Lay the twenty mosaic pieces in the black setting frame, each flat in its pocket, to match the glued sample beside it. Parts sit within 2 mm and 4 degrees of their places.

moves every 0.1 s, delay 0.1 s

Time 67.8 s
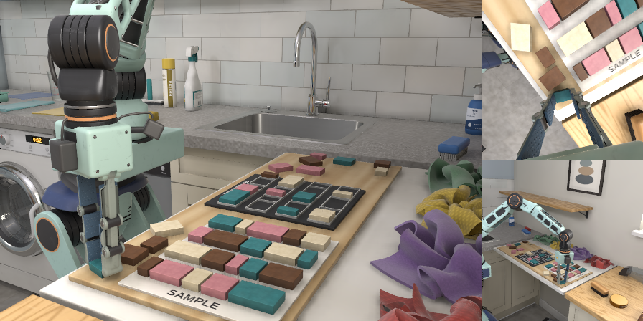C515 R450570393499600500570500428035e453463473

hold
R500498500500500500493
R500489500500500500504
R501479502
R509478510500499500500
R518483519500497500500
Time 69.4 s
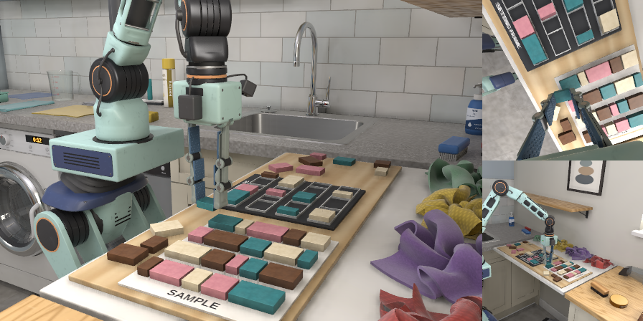C515 R490561437500600500583500444035e458445506

R538499540501495500500
R536501540501495500500
R532503535501495500500
R527506529500496500500
R519509520501497499500
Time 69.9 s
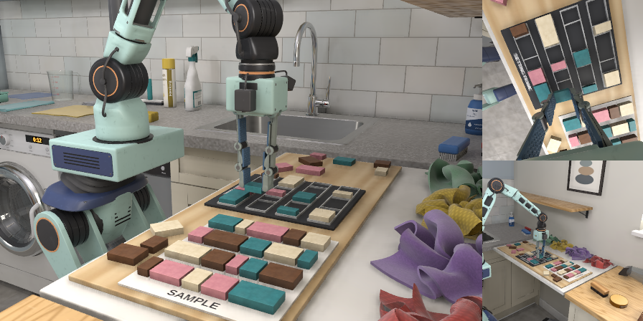C515 R508562457499600500587500451035e462444514

R511509511
R504506504
R501502502500500500500
hold
hold
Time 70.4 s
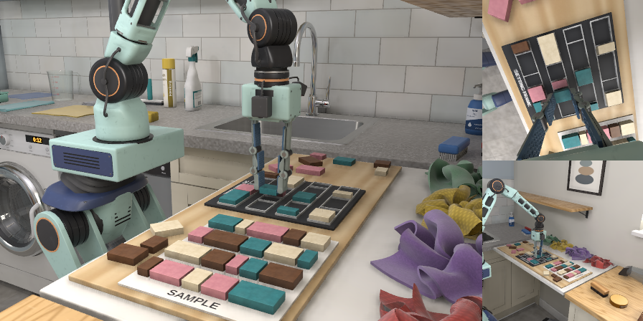C515 R511565460500600500588500452035e463445515

hold
R500505499
R500509500
R500510500
R500507500
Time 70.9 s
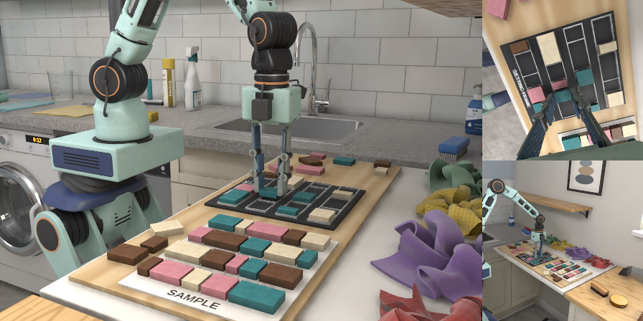C515 R511567460500600500588500452035e465446514

hold
R500501500
hold
hold
R500501500500500500512
hold
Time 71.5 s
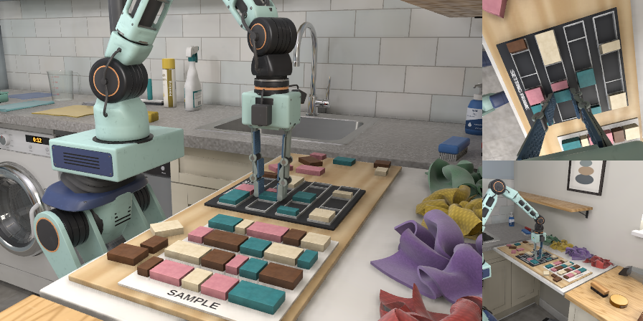C515 R511569460500600500588500452036e465446514

hold
hold
hold
hold
R500491500
R501483501500499500500
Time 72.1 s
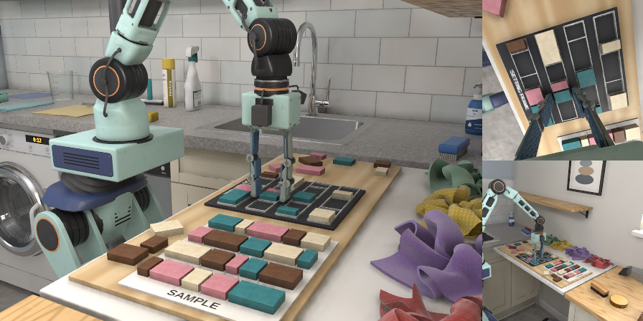C515 R511568460500600500588500452047e464445514

R504483508500492500500
R509489517500485500500
R514495527500477500500
R517498533500471501500
R520500536500469501500
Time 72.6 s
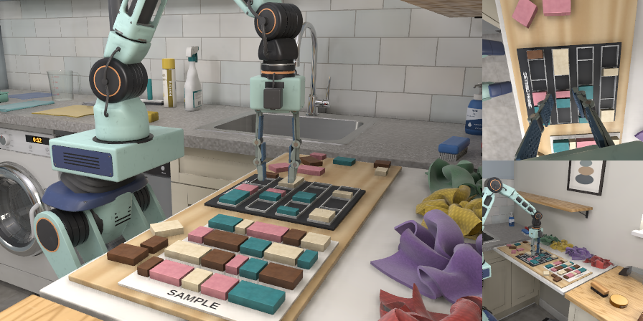C515 R518562473499600500599501490047e461443518

R520500536500469500500
R519500536500469500500
R519500535500469500500
R520501536501468500500
R519500535501469500500
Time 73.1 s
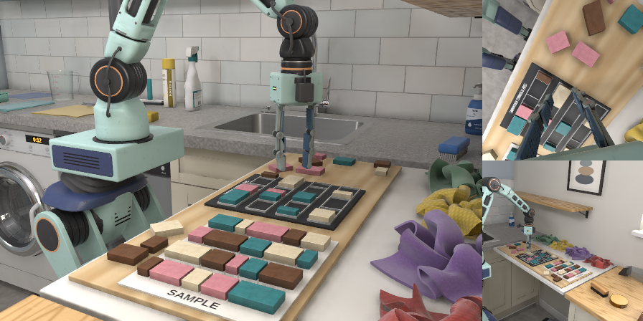C515 R527562491499600500590501543047e462443522

R519500535500469500500
R519500536500469500500
R516504532501473500500
R514507526501478499500
R510509517500485499500
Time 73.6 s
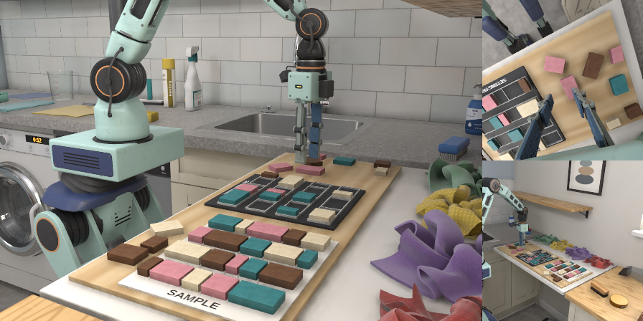C515 R536564508500600500556500583047e465444525

R505509510500491500500
R502506504
hold
hold
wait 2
R500505499
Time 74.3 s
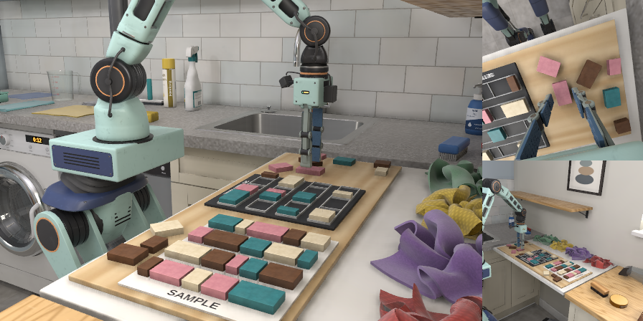C515 R538566511500600500550500587047e467445525

R500509499
R500510500
R500508500
hold
hold
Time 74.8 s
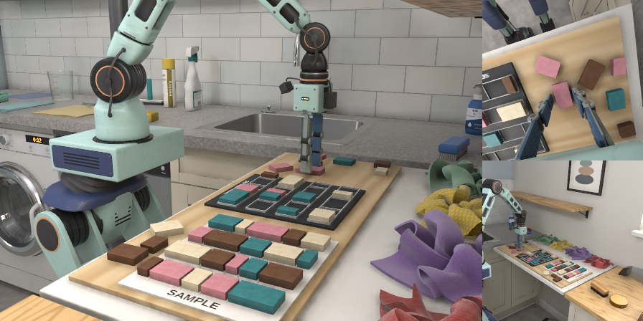C515 R538570511500600500550500587047e470446525

hold
R500500500500500500483
hold
hold
hold
hold
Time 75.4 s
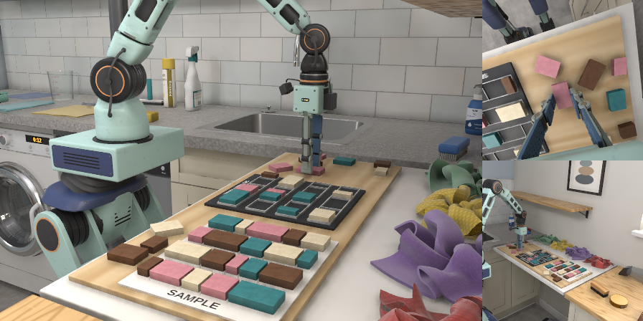C515 R538570511500600500550500587035e469446525

hold
R500494500500500500493
R500484500500500500504
R500478495500504499500
R500479486500511500500
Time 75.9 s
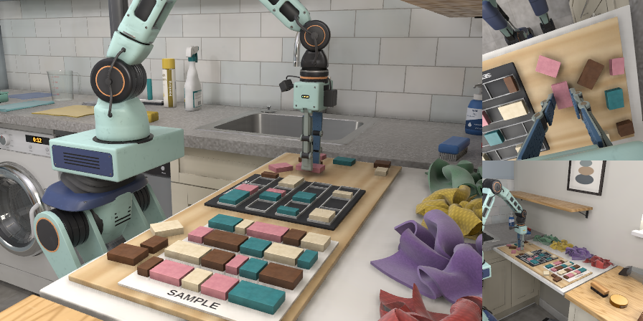C515 R538566511500600500550500586035e466445525

R501486475500519500500
R503494466500526500500
R502499460501530500500
R502500459500531500500
R502500459500531500500
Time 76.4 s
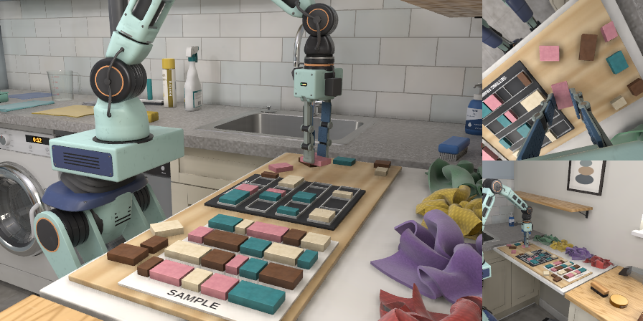C515 R539561492500600500586500551035e469446521

R503500460499531500500
R503500459499531499500
R502500460500531499500
R502500459500531500500
R502500459499531500500
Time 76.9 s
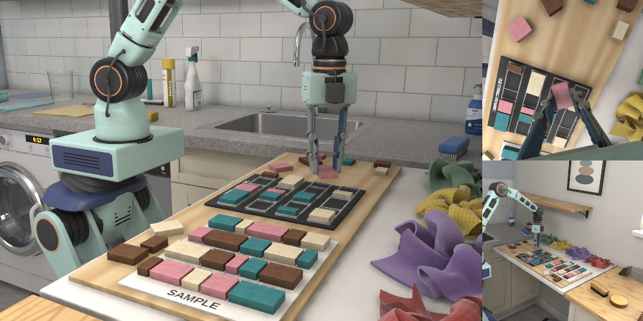C515 R540561469500600501600500494035e476452514

R502502463499529499500
R501504467499526499500
R502508476500518500500
R501509486500511500500
R500507492499506500500
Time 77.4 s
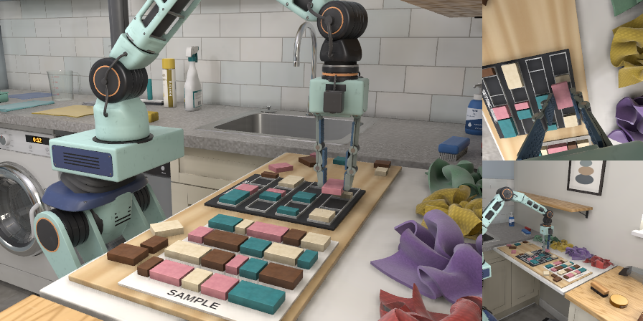C515 R541564455500600500590501456035e482459508

R500503497
hold
hold
hold
hold
R500504500
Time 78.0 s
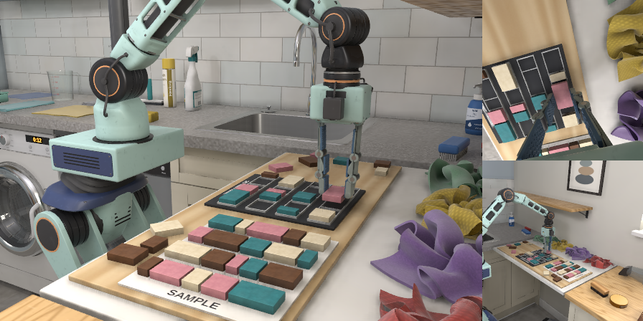C515 R541565453500600499588500453035e482460508

R500508501501500500500
R501510501
R501508500
R500504499
hold
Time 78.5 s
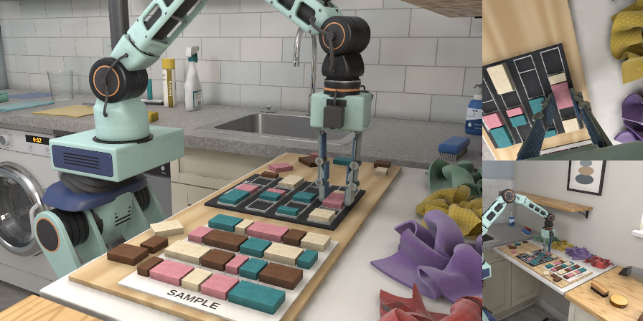C515 R541569453500600500588500453035e483461507

hold
R500501500500500500512
hold
hold
hold
hold
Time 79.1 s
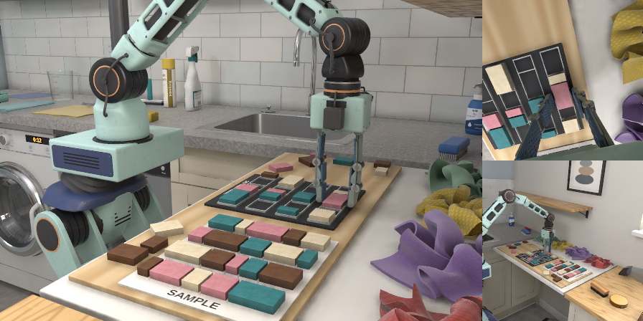C515 R541569453500600500588500453047e483461507

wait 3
R500491500
R500483502500498500500
R503482513500492500500
R507488526500486500500
R512494541500478500500
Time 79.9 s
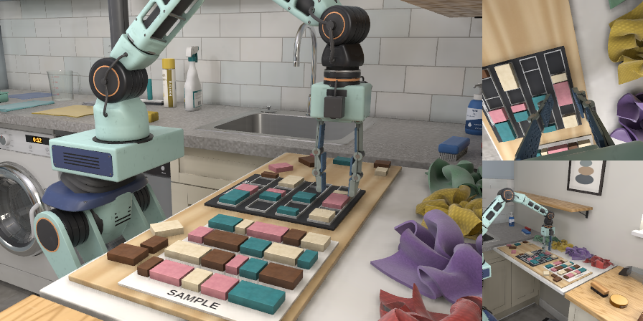C515 R542563457500600500592500460047e481458511

R514498551500472500500
R515500554500469500500
R515500554500469500500
R515501555500469501500
R515500554500470500500e501497520
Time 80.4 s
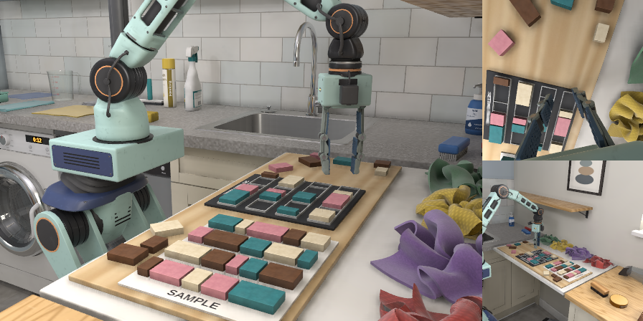C515 R550562485500600500599500513047e479453521

R515500554500470500500e502498519
R514500554500470500500
R515500554500470500500
R515500554500470500500
R513504547501474500500
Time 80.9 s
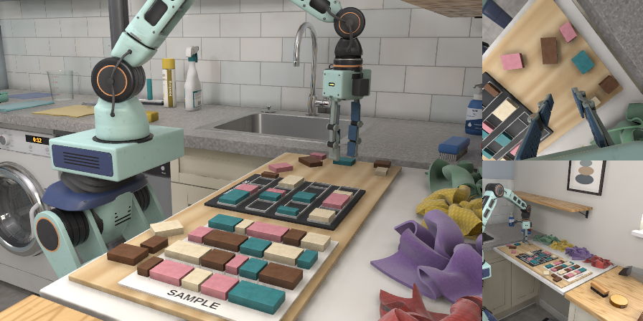C515 R559562518500600499571501570047e480453530

R511507539501478500500
R507509526500485500500
R504509516500492500500
R502505506501497500500
R501502501
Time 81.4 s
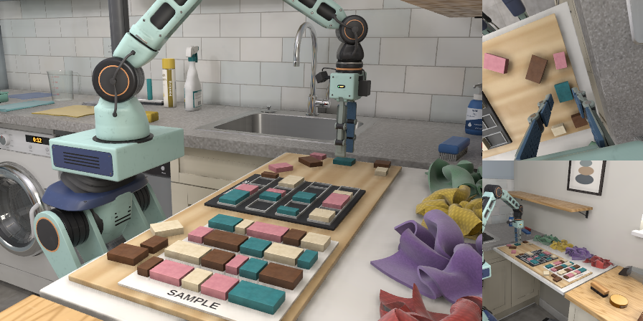C515 R562566531500600500552501585047e484456533

hold
hold
hold
R499505500
R499509499
R500510499
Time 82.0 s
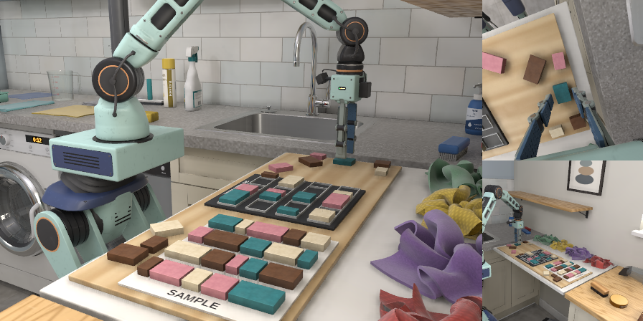C515 R562568531500600500552500585047e484457533

R501508500
hold
hold
R499500500
hold
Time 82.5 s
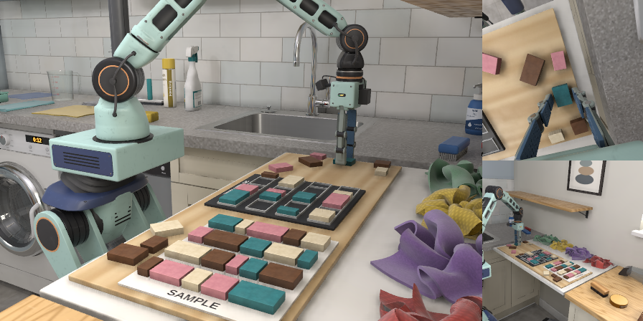C515 R562570531500600500552500585047e485458533

R500500500500500499483
hold
hold
hold
hold
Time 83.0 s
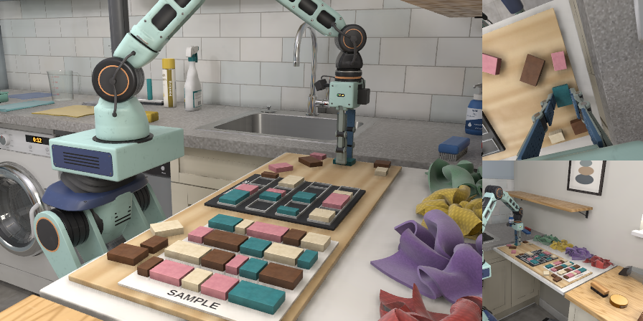C515 R562570531500600500552500585035e485457533

R500500500500500500493
R500498500500500500504
R500489500
R500479498500501500500
R498478490500507501500
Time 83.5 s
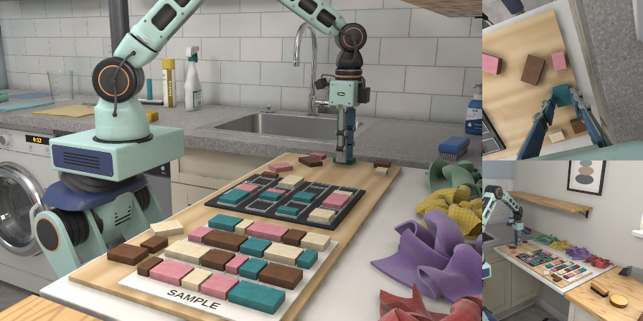C515 R562567531501600500552499585035e483456533

R496483480500514501500
R494491469500522500500
R492497461500528500500
R492499457500531500500
R492500457500531500500
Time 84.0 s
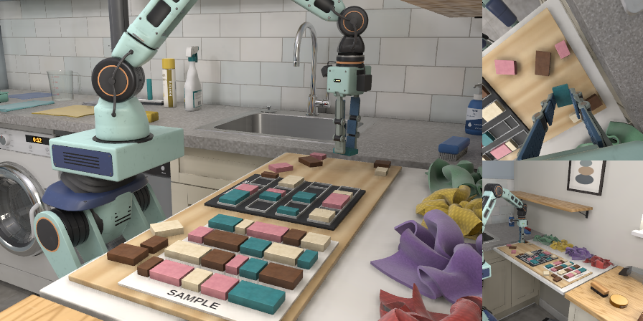C515 R559561516500600500580500560035e480454529

R491500458500531500500
R491500457499531500500
R491500457499531500500
R492500458500530500500
R492500457500530500500
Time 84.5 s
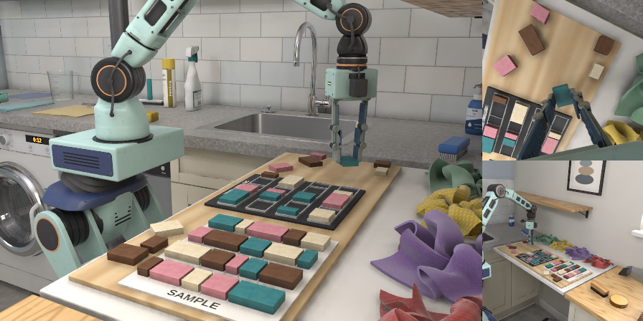C515 R555561493500600500600500505035e481455523

R492501458500530500500
R493503464499527500500
R494506470499522500500
R496508480499515500500
R498509488500508499500
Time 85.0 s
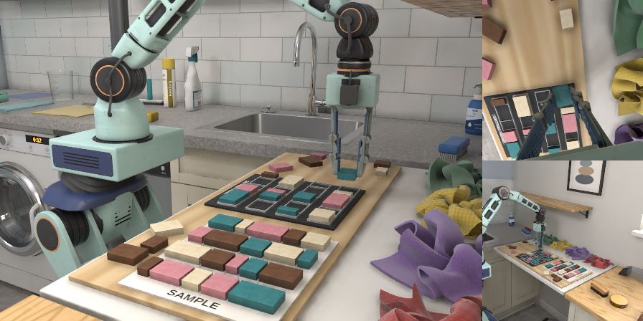C515 R551563473500600500590500457035e484458518

R499506495500503499500
R499502499500501500500
hold
hold
hold
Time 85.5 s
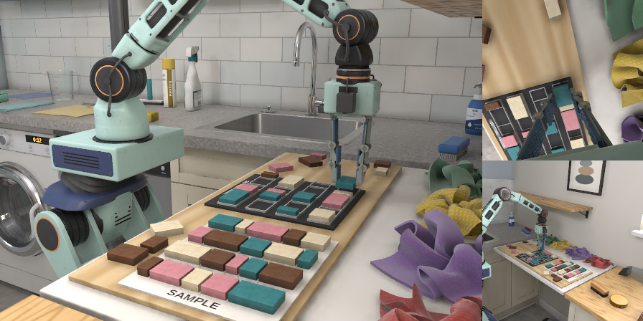C515 R550565471500600500588500453035e485459517

R501504500
R501508501
R500509501
R499508500
hold
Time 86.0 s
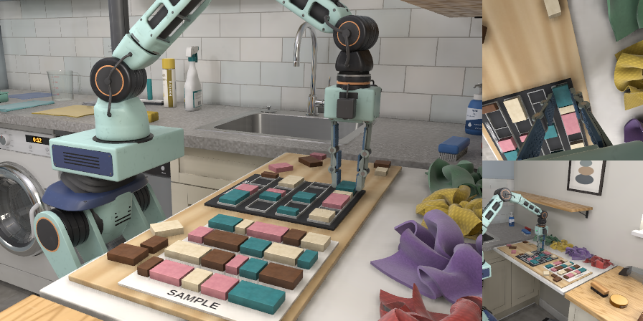C515 R550569471500600500588500453035e486460517

hold
R500500500
hold
R500500500500500501512
hold
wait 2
